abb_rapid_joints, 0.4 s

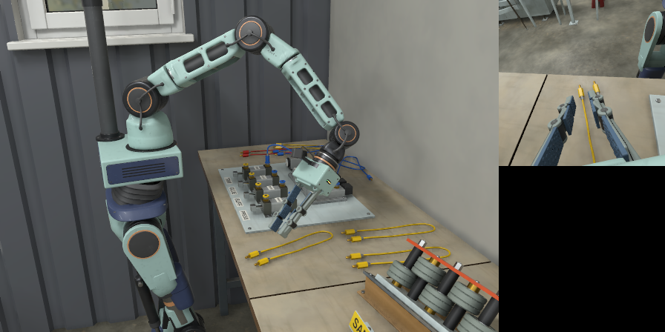R joints 28 58 -15 84 -23 70 141, 280 -396 935, -69 -16 -70, -23 97 1, 28. Torso joints 439. Base. Camera -121 -1340 1454, 31 89 -33, 94 -33 -3
MoveAbsJ [28.3,58.0,-15.1,84.2,-23.3,70.3,141.0], vmax, fine, tool0;
g_MoveTo 27.8;
Set_torso [439.3];
Set_base [0.0,0.0,0.0];

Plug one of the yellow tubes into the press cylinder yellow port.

MoveAbsJ [30.1,60.4,-16.3,87.5,-24.0,63.5,141.5], vmax, fine, tool0;
